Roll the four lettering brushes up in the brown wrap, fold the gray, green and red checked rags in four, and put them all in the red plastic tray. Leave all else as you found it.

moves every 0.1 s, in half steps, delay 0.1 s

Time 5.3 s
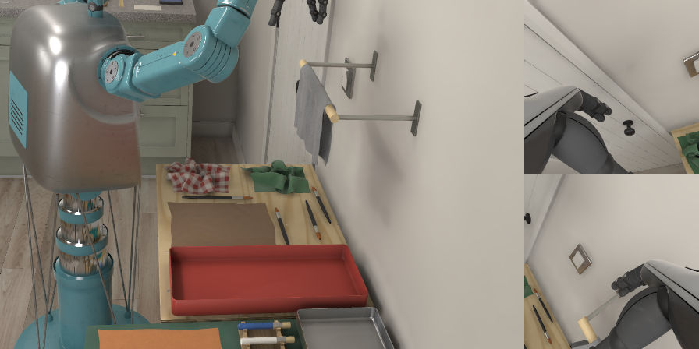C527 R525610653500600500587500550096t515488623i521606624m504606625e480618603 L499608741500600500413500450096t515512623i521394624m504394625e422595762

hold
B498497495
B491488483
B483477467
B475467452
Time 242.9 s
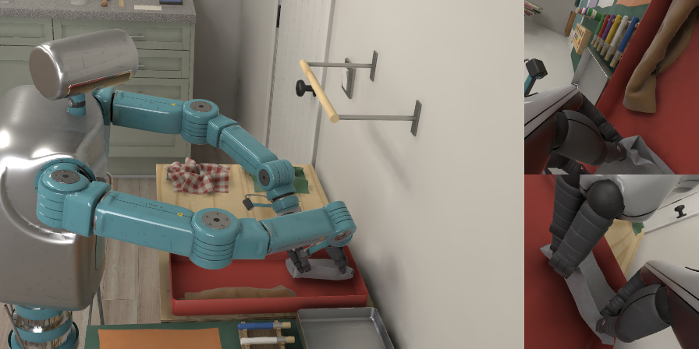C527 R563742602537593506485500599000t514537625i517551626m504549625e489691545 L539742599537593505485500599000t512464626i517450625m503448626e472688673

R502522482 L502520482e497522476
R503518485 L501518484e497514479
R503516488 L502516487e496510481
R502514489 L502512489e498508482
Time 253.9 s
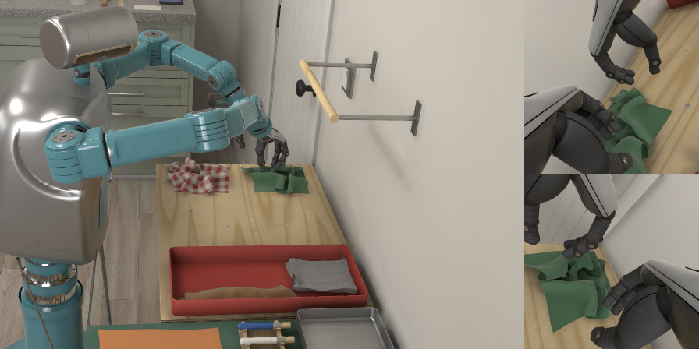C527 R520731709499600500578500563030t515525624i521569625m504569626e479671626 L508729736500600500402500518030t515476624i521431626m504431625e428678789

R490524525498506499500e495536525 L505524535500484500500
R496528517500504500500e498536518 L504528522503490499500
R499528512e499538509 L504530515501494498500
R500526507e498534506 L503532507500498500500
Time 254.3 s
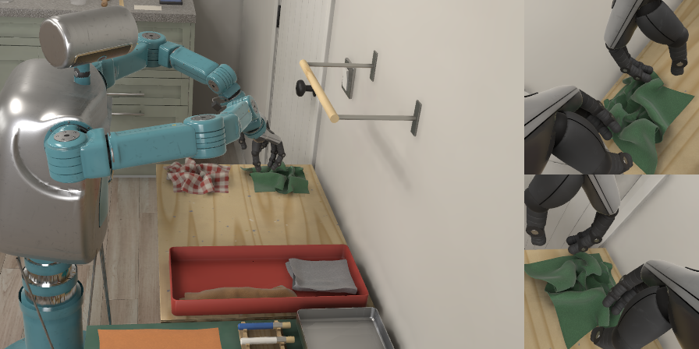C527 R518736715500600500580500559030t515525624i521569625m504569626e479679630 L509735743500600500400500507030t515476624i521431626m504431625e426680789

R501522506e498526506 L501530503
R499518504e498522506 L500524500
R501516503e499518502 L500518500
Re499510504 L501508498
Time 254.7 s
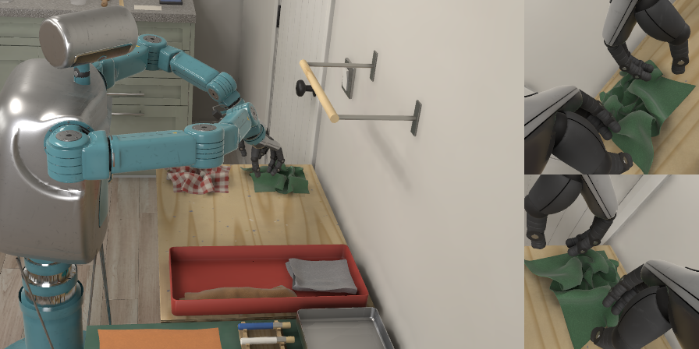C527 R518741716500600500580500559030t515525624i521569625m504569626e478684631 L509741744500600500400500507030t515476624i521431626m504431625e427682789

R500504500 L500504500
hold
hold
R502510501 L503510499
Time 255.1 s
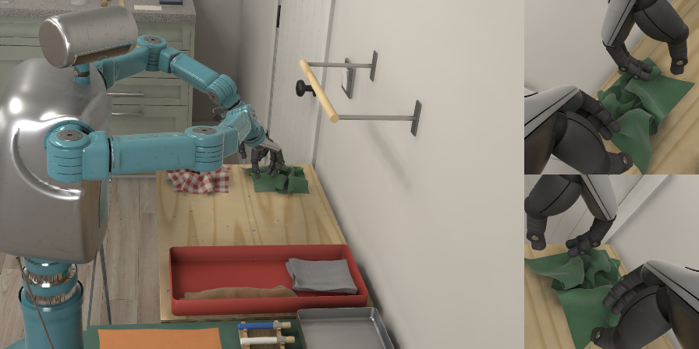C527 R518742716500600500580500559030t515525624i521569625m504569626e478684631 L509741744500600500400500507030t515476624i521431626m504431625e427682789

R502520501e498520503 L504520501
R501528503e497532505 L504528501
R501532503498502499500e493538503 L504532501500498500500
R502530501e494534506 L503530499
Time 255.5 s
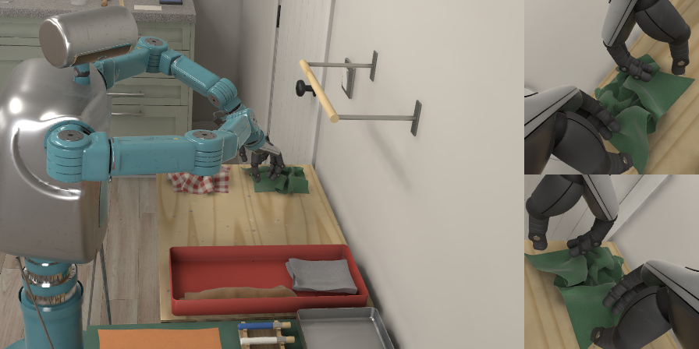C527 R519746716500600500581500559030t515525624i521569625m504569626e477690632 L510746744500600500400500507030t515476624i521431626m504431625e428685788

R502524501e494524501 L503524499
R500512500 L503512499
hold
hold
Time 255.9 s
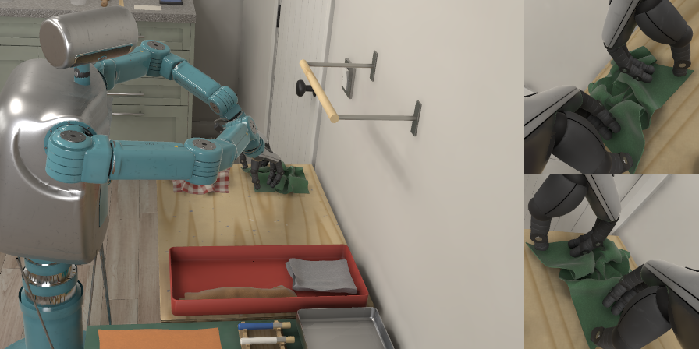C527 R519750716500600500581500559030t515525624i521569625m504569626e477694633 L510750744500600500400500506030t515476624i521431626m504431625e429686788

hold
R500502500 L500502500
R500504500 L500504500
R500506500 L500506500
R500506500 L500506500
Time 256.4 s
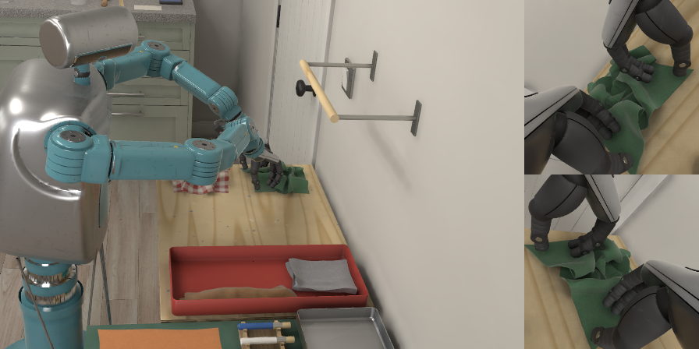C527 R519751716500600500581500559030t515525624i521569625m504569625e477694633 L510751744500600500400500506030t515476624i521431625m504431625e429686788

R500506500 L499506502
hold
R500508500
Rm501500500
R500506500
L500506500
hold
Lm500500501
hold
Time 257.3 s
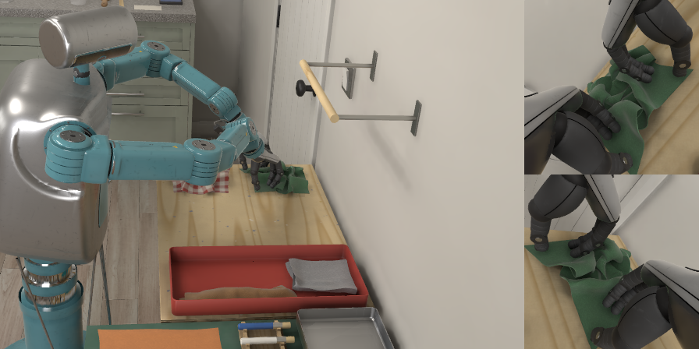C527 R519751716500600500581500559030t515524624i521569625m505569625e476694633 L510751744500600500400500506030t515476624i521431625m504431625e429687788

hold
Rt500504500i500495500m500495500 Lt500495500i500505500m500505500
hold
Rt500505500i500495500 Lt500495500i500505500m500505500
Rt500504500i500495500m499495500 Lt500495500i500506500m500505500
Rt500504500i500495500m499495500 Lt500495500i500506500m500505500
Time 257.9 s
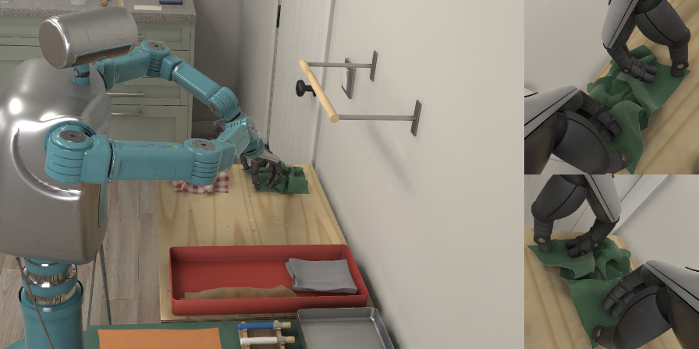C527 R519751716500600500581500559021t515528624i521564625m504564625e476694633 L510751744500600500400500506020t515471625i521436626m504437625e429687788

Rt500504500i500495500m500495500 Li500506500m500505500
Rt500504500i500494500m500495500 L499508502t500495500i500506500m500505500
Rt500505500i500494500m500495500 Lt500495500i500506500m500505500
Rt500505500i500494500m500495500 L499506502t500495500i500506500m500505500
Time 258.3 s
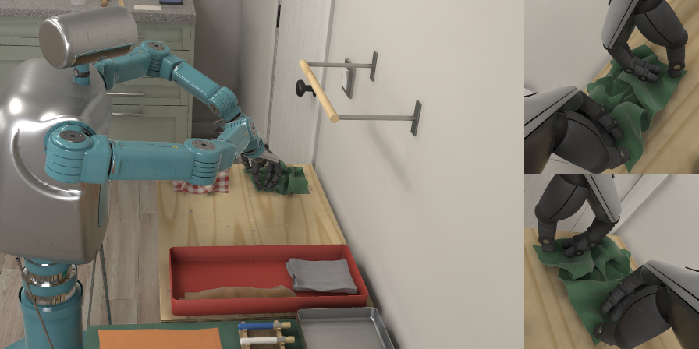C527 R519751716500600500581500559011t515532624i521557626m504558625e476694633 L510751743500600500400500506008t515466625i521443626m504443625e429687788

Rt500505500i500494500m500495500 Lt500494500i500507500m500505500
Rt500505500i500494500m500495500 Lt500494500i500507499m500505500
Rt500505500i500493499m500495500 Lt500494500i500507499m500505500
Rt500506500m500494500 Lt500492499m500505499
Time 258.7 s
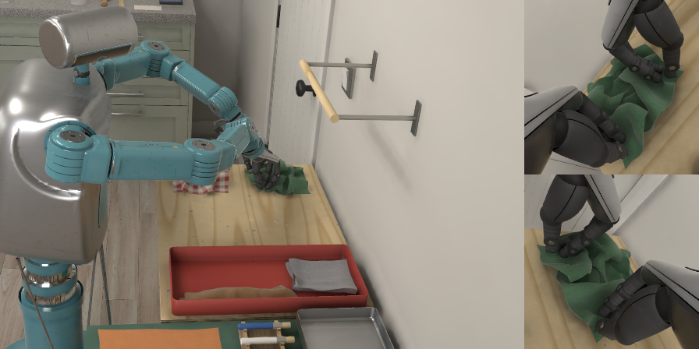C527 R519751716500600500581500559002t515536625i521552626m504552626e477694633 L510751743500600500400500506000t515462625i521450626m504448626e429687788

Rt500507499i500495498m500494499 Lt500492499m500505500
Rt501508498i499494498m500497499 Lt501494498i500502499m500501499
R500508500t501516495i498488496m501494497 Lt501488496i499506498m500504498
Rt502524491i498485493m501493496 Lt502480492i498510495m501506496
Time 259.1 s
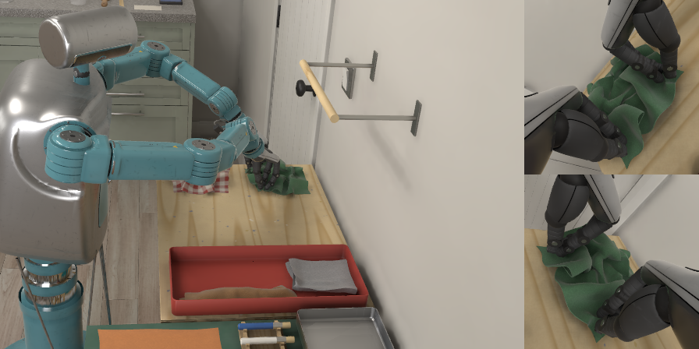C527 R519751716500600500581500559000t515537625i521550626m504549626e476694633 L510751743500600500400500506000t514461625i521454624m504450626e429687788

R500506500t503524491i498483493m501492496 Lt503475490i498512494m501508496
hold
Li499513494
hold
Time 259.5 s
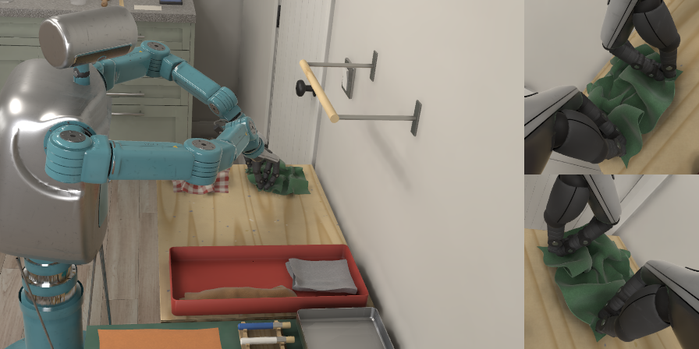C527 R519751716500600500581500559000t514537625i519549625m504549626e476694633 L510751743500600500400500506000t514460625i521454624m505450625e429687788

hold
hold
Li497511495
R500508500
hold
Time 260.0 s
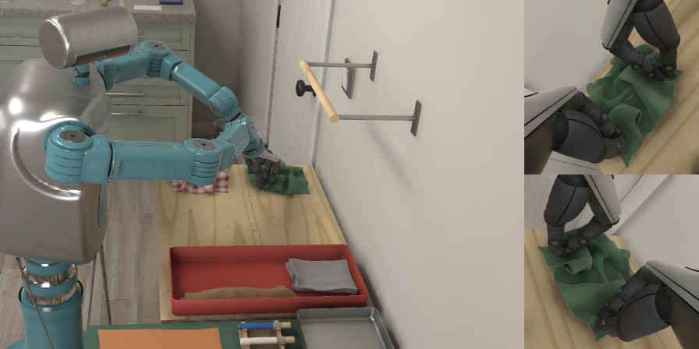C527 R519751716501600500581500559000t514537625i519549625m504549626e477694633 L510751743500600500400500506000t513460625i520454624m505450625e429687788

L501508503
hold
R500506500 Li500513494
hold
L499506502
R500508500
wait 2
R501502498 L501502503
R501496498 L501496503
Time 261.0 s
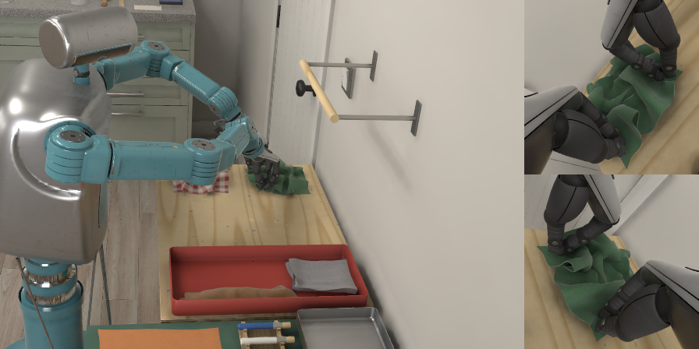C527 R519751716500600500581500559000t514537625i519549625m504549626e477694633 L510751743500600500400500506000t513460625i519453624m505450625e429687788

R501488496 L502488501500502500500
R501480496 L501480498
R501474496 L500476500
R499472494502498501500 L502472501
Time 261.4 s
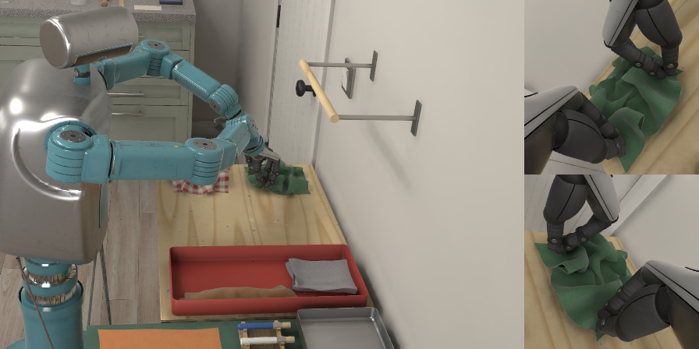C527 R519747716500600500581500559000t514537625i519549625m504548626e477692631 L510748744500600500400500507000t513460625i519453624m505450625e428685788

R500468493 L503468499500502500500
R499464490 L501464498
R500460486 L501460498500502500500
R501458484 L502456497500504500500
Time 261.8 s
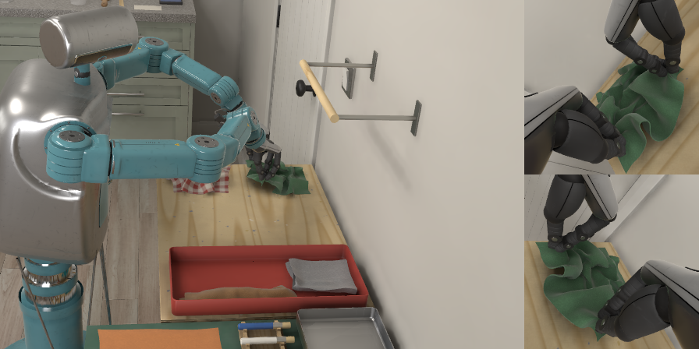C527 R519740714500600500580500560000t514537625i519549625m504548626e479688628 L511740744500600500400500508000t513460625i519453624m505450625e428682789

R501454481499502502500 L503454495
R501452477e507466478 L503450495500504500500
R501448477 L502448494
R501448474500502500500 L503446492500504500500
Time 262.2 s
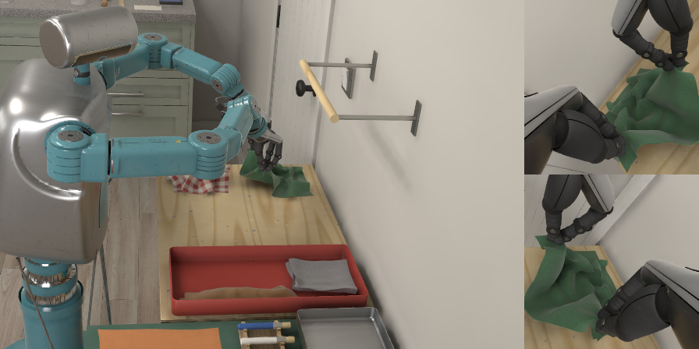C527 R519730709500600500581500559000t514537625i519549625m504548626e481682623 L511730743500600500401500511000t513460625i519453624m505450625e428678788

R501450474 L504448493e505474496
R502448475 L503446495500504500500
R501448477 L503446495500504500500
R500448476499502502500 L502446494500504500500
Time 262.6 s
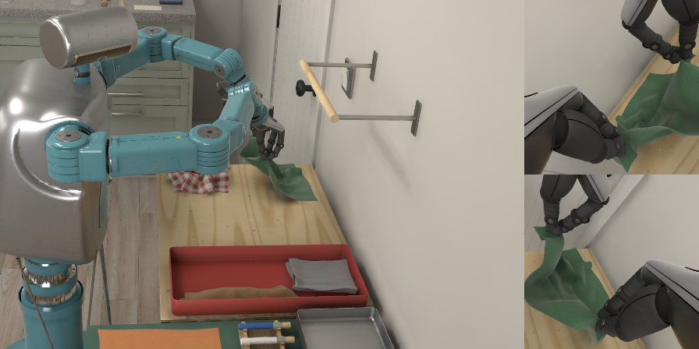C527 R519718704500600500581500558000t514537625i519549625m504548626e482677618 L512718741500600500401500514000t513460625i519453624m505450625e429674788

R501448474 L502446494500504500500
R501448474500502500500 L503446492
R500448476e499468480 L499446490500502500500
R497448476 L496448488
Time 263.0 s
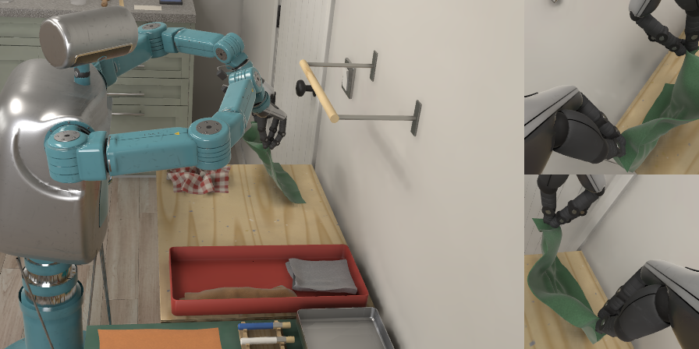C527 R519707698500600501582500557000t514537625i519549625m504548626e482671613 L512706740500600500401500516000t513460625i519453624m505450625e430669786

R494448477 L495448487500502500500
R494448477 L493450486
R494448477 L493450486e507470490
R492448476 L491448484
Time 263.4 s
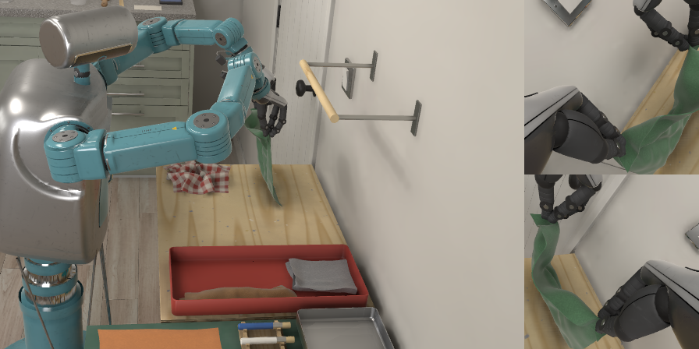C527 R518696693500600500582500557000t514537625i519549625m504548626e482665609 L511695737500600500401500517000t513460625i519453624m505450625e431664784

R492450476 L492450483
R494452477 L491452484
R495452479 L493454486
R493456481 L493456486
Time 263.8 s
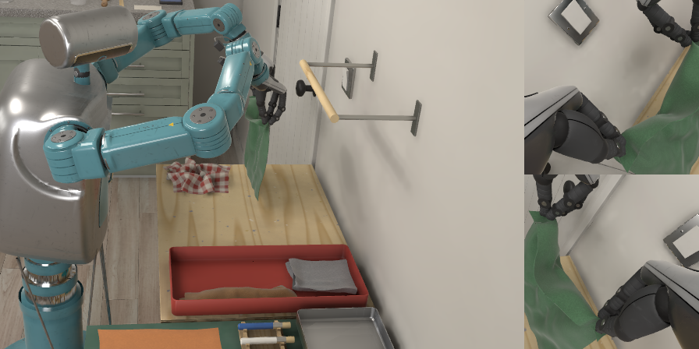C527 R516685688500600500582500557000t514537625i519549625m504548626e481660606 L509684733500600500401500517000t513460625i519453624m505450625e433659782

R493460481 L493460488
R495464482 L493464488
R496468485e494478491 L495470489
R496472488 L496472492
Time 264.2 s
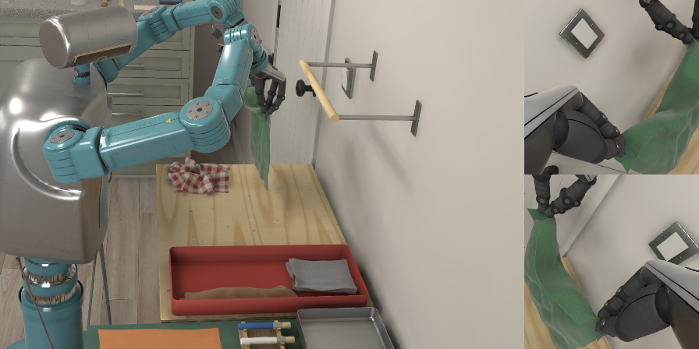C527 R515676684499600500582500557000t514537625i519549625m504548626e479656604 L508676731500600500401500517000t513460625i519453624m505450625e434656779

R497476491 L496476492
R497480491 L497482493
R498484492 L498484496
R499488494 L498488496
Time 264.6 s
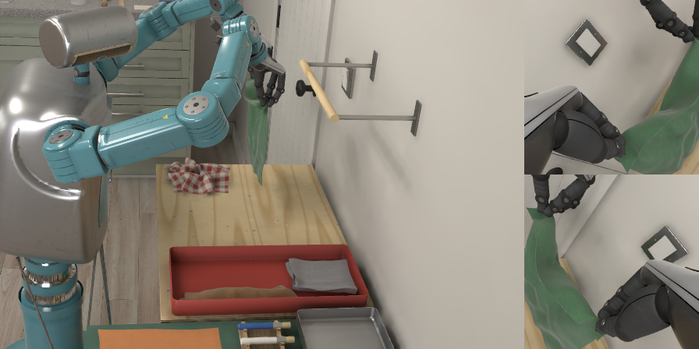C527 R514671682499600500582500557000t514537625i519549625m504548626e478654603 L507671729500600500401500517000t513460625i519453624m505450625e434654778

L498494499
R500498500 L500498500
hold
hold
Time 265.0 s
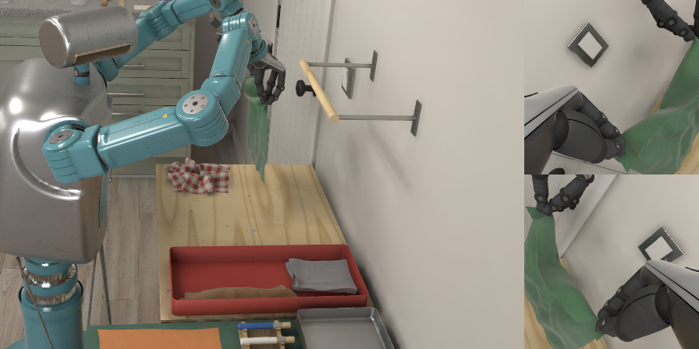C527 R514670681499600500582500557000t514537625i519549625m504548626e478653603 L507670729500600500401500517000t513460625i519453624m505450625e434653778

hold
hold
R500500500
hold
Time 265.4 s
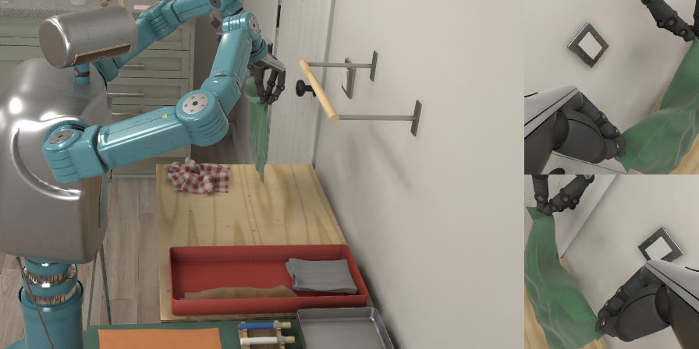C527 R514670681499600500582500557000t514537625i519549625m504548626e478653603 L507670729500600500401500517000t513460625i519453624m505450625e434653778

hold
hold
hold
hold
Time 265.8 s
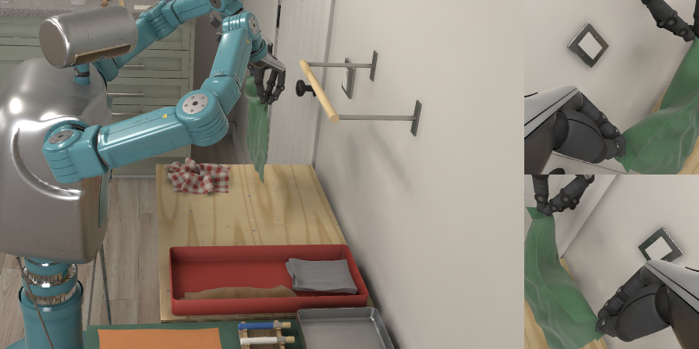C527 R514670681499600500582500557000t514537625i519549625m504548626e478653603 L507670729500600500401500517000t513460625i519453624m505450625e434653778

hold
hold
hold
hold
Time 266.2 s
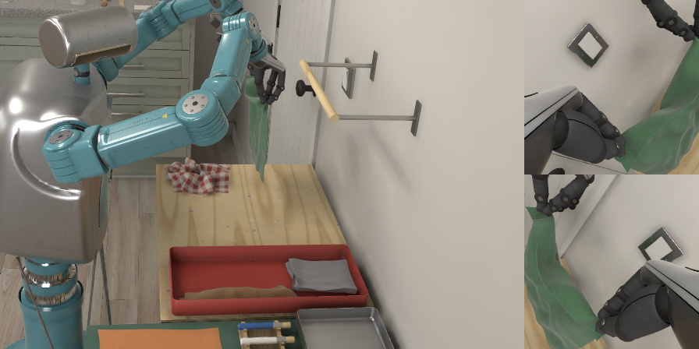C527 R514670681499600500582500557000t514537625i519549625m504548626e478653603 L507670729500600500401500517000t513460625i519453624m505450625e434653778

hold
hold
hold
hold
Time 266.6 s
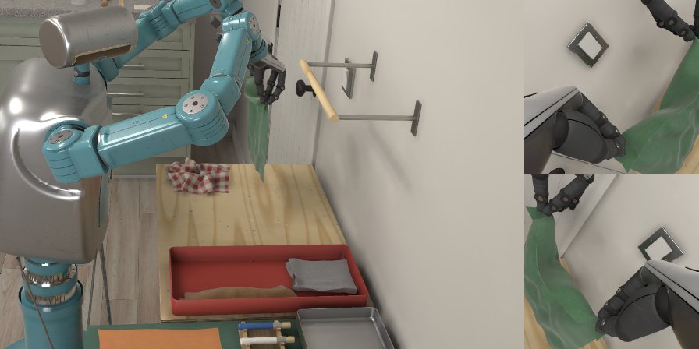C527 R514670681499600500582500557000t514537625i519549625m504548626e478653603 L507670729500600500401500517000t513460625i519453624m505450625e434653778

hold
R495502497 L495502497
R487504494 L489504495
R479506488 L478508493
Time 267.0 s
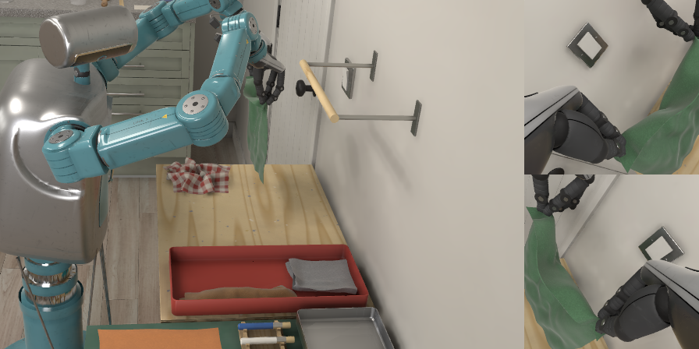C527 R513670681499600500582500557000t514537625i519549625m504548626e478653602 L506670728500600500401500517000t513460625i519453624m505450625e434653778

R473510487 L472510491
R468512483 L467512488e482498512
R465514481 L466512487
R461514479 L463512487
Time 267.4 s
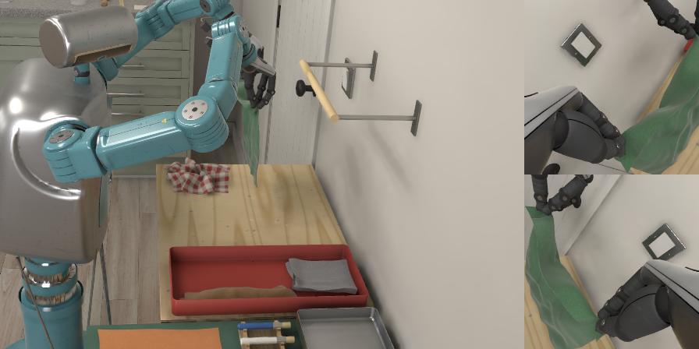C527 R506673677500600501582500557000t514537625i519549625m504548626e478655597 L499673726501600500401501517000t513460625i519453624m505450625e430653781

R462514482 L461514486501500503500
R462514482 L461514486
R462514482498500499500 L463512487
R466510482e495496479 L466512487
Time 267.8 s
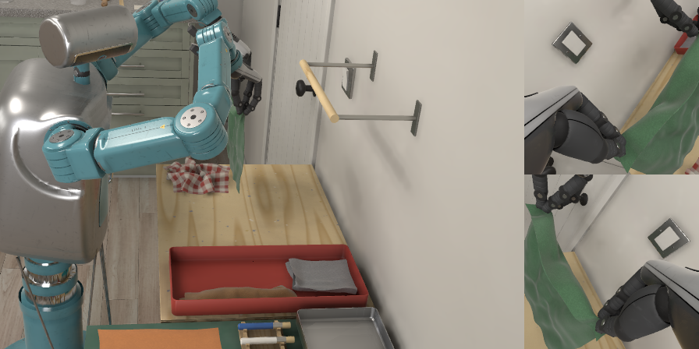C527 R498676673500600500582500557000t514537625i519549625m504548626e478656591 L491676723500600500401500517000t513460625i519453624m505450625e428654783

R471508485e495496482 L472510488
R479508488e497500486 L478508493e488498507
R486506493 L484506494
R491502496
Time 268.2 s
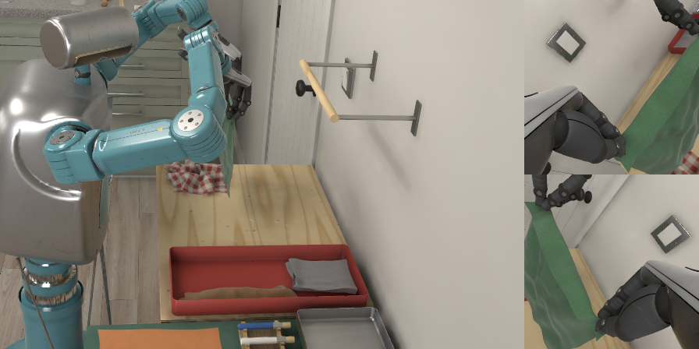C527 R493678671501600500582499557000t514537625i519549625m504548626e477656588 L485677721500600500401500517000t513460625i519454624m505450625e426654784

L498502499
hold
hold
hold
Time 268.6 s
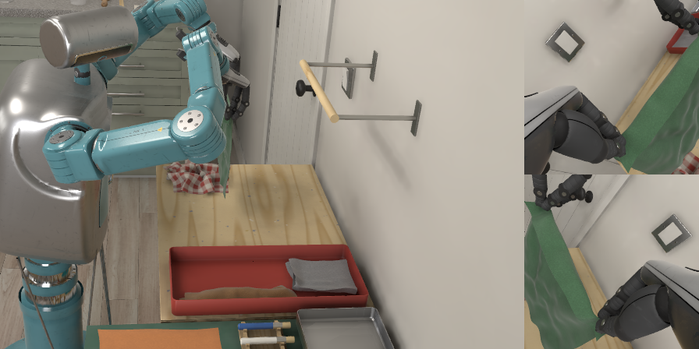C527 R492678670500600500582500557000t514537625i519549625m504548626e477656588 L485678721500600500401499517000t513460625i519453624m505450625e426654784

hold
R501500498
L501500503
R501500496 L499500504
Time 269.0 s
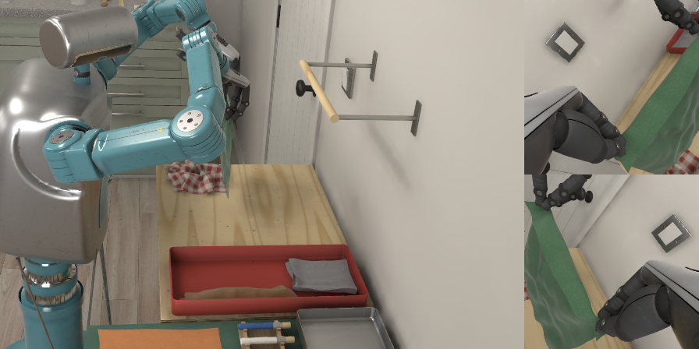C527 R493678670500600500582500557000t514537625i519549625m504548626e477656588 L485678721500600500401499517000t513460625i519454624m505450625e426654784

R501500496 L498500506
R501500496
R501500496 L499500504
R501500496 L499500504
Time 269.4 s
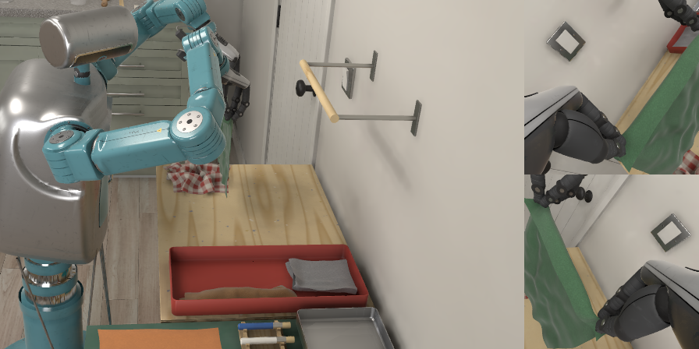C527 R493678669500600500582500557000t514537625i519549625m504548626e477656587 L485678722500600500401500517000t513460625i519454624m505450625e425655785

R501500496 L499500504
R502500494 L499500504
R502500494 L498500506
R501500496 L498500506
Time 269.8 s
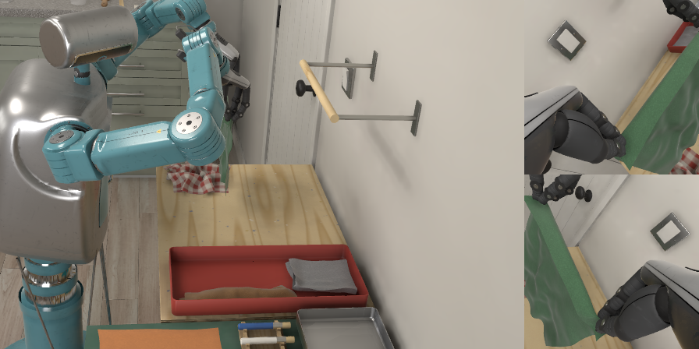C527 R493678668500600500582500557000t514537625i519549625m504548626e477656586 L485678723500600500401500517000t513460625i519453624m505450625e424655785

R501500496 L498500506
R500500500 L500500500
hold
hold
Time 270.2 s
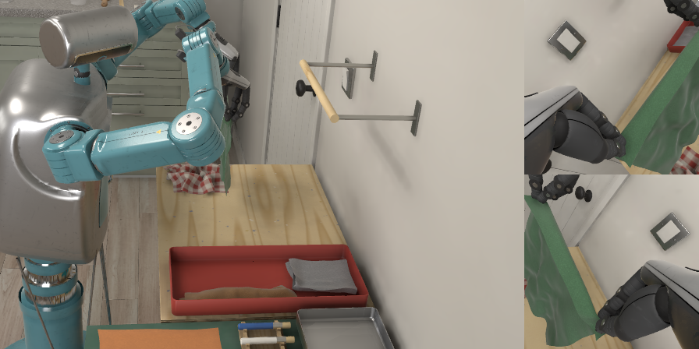C527 R493678668500600500582500557000t514537625i519549625m504548626e477656586 L485678723500600500401500517000t513460625i519454624m505450626e424655785

hold
hold
hold
hold
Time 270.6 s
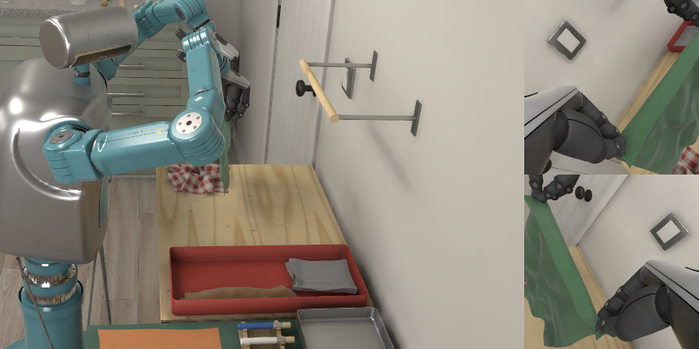C527 R493678668500600500582500557000t514537625i519549625m504548626e477656586 L485678723500600500401500517000t513460625i519454624m505450626e424655785

hold
hold
hold
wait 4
B500497500
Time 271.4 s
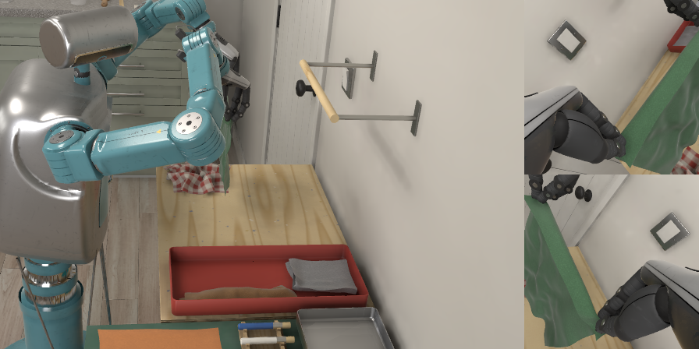C527 R493678668500600500582500557000t514537625i519549625m504548626e477656586 L485678723500600500401500517000t513460625i519454624m505450626e424655785

B500486500
B500470501
B500456501
B500449501
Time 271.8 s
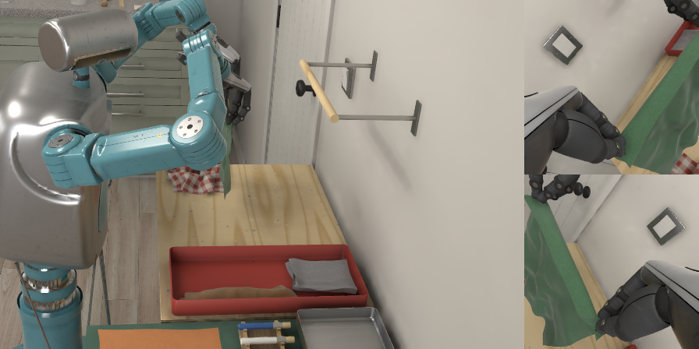C527 R494678657500600500582500557000t514537625i519549625m504548626e479656575 L486678712500600500401500517000t513460625i519454624m505450626e426655774

L501500498 B500449502
B500456502
B500469501
L499500504 B500486500
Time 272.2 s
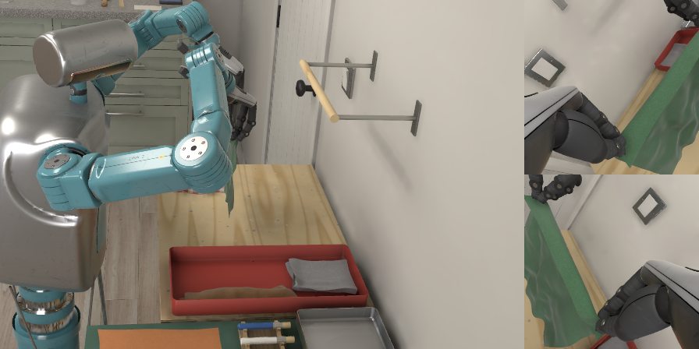C527 R497678637500600500582500557000t514537625i519549625m504548626e482656556 L489678692500600500401499516000t513460625i519454624m505450626e428655754

hold
hold
hold
hold
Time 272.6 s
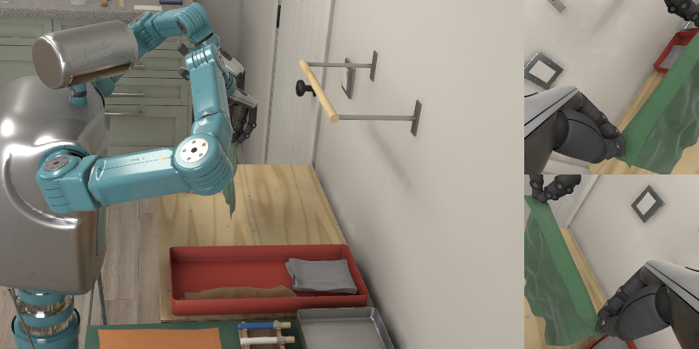C527 R497678638500600500582500557000t514537625i519549625m504548626e482656555 L489678693500600500401500516000t513460625i519454624m505450626e428655754

hold
hold
hold
hold
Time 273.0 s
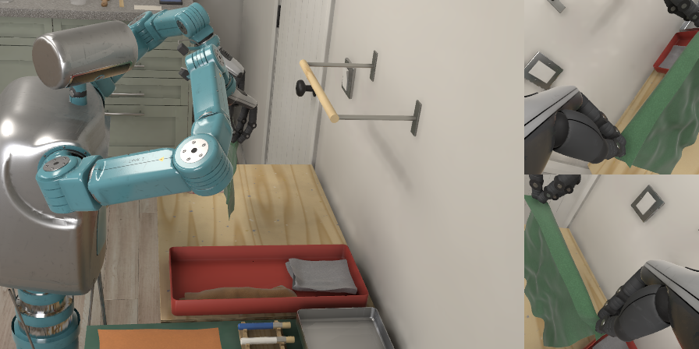C527 R497678638500600500582500557000t514537625i519549625m504548626e482656555 L489678692500600500401500516000t513460625i519454624m505450626e428655754

R500500500 L500500500
hold
hold
R498504499 L500504500
R498506499 L498508499
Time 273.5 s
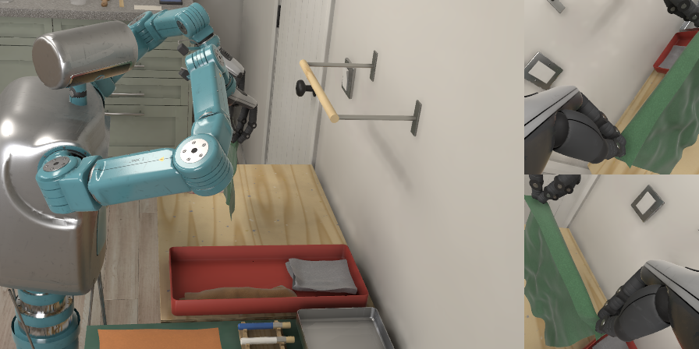C527 R497678638500600500582500557000t514537625i519549625m504548626e482656555 L489678692500600500401500516000t513460625i519454624m505450626e428655754

R497510498 L497512501
R496512499 L497514501
R494516501 L496516499
R494518498 L496520499
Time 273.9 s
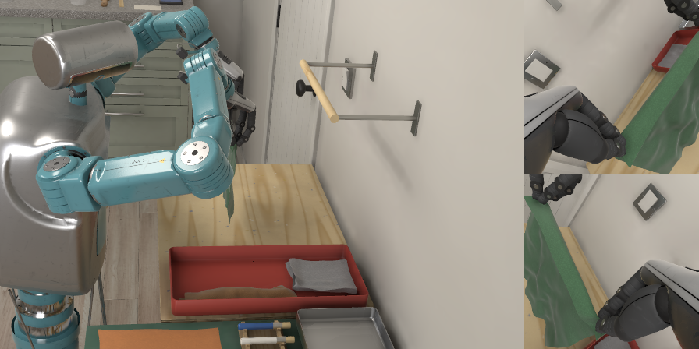C527 R496681638500600500582500557000t514537625i519549625m504548626e483658555 L488681692500600500401499516000t513460625i519454624m505450626e428657755

R494520498 L496522499
R494524498 L494524498
R496526499 L496528499
R498528499500502500500 L496532499
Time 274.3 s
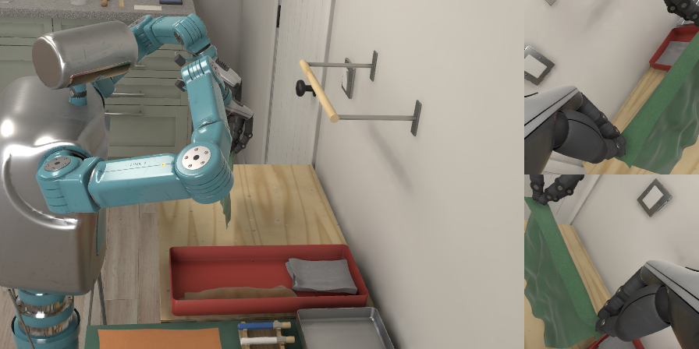C527 R495686637500600500582500557000t514537625i519549625m504548626e483660554 L487686692500600500401500516000t513460625i519454624m505450626e427659756

R504530501 L498534499
R508532503 L502536501
R513532502 L506536502500502500500
R518534502 L512538501
